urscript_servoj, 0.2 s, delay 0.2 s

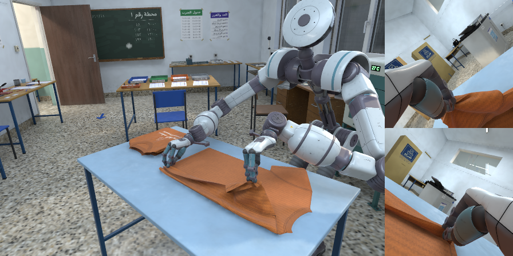R joints 65 45 -53 99 -11 -30 68, 866 -178 35, 62 15 -77, 74 20 64, 0, tips 21 48 154, 30 64 155, 5 59 152. L joints 59 44 -37 126 -6 -95 56, 719 286 146, 34 31 -89, -86 -29 -43, 0, tips 20 -50 153, 30 -58 153, 5 -61 154. Torso joints 403. Base. Camera 1302 953 666, -43 -84 -34, -88 47 -4
servoj([1.1384, 0.7894, -0.9336, 1.7333, -0.1951, -0.5255, 1.1955]) # right
rq_move(255) # right
set_thumb([0.021, 0.048, 0.154]) # right
set_index([0.030, 0.064, 0.155]) # right
set_middle([0.005, 0.059, 0.152]) # right
servoj([1.0222, 0.7693, -0.6461, 2.2069, -0.0970, -1.6535, 0.9802]) # left
rq_move(255) # left
set_thumb([0.020, -0.050, 0.153]) # left
set_index([0.030, -0.058, 0.153]) # left
set_middle([0.005, -0.061, 0.154]) # left
set_torso([0.403])
set_base([0.000, 0.000, 0.0000])

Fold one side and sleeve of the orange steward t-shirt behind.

servoj([1.1390, 0.7894, -0.9329, 1.7340, -0.1952, -0.5264, 1.1955]) # right
set_thumb([0.027, 0.089, 0.134]) # right
set_index([0.027, 0.035, 0.141]) # right
set_middle([0.007, 0.050, 0.147]) # right
servoj([0.9222, 0.7473, -0.7063, 2.2591, -0.3131, -1.7211, 1.1243]) # left
rq_move(254) # left
set_thumb([0.026, -0.086, 0.135]) # left
set_index([0.028, -0.035, 0.141]) # left
set_middle([0.007, -0.049, 0.147]) # left
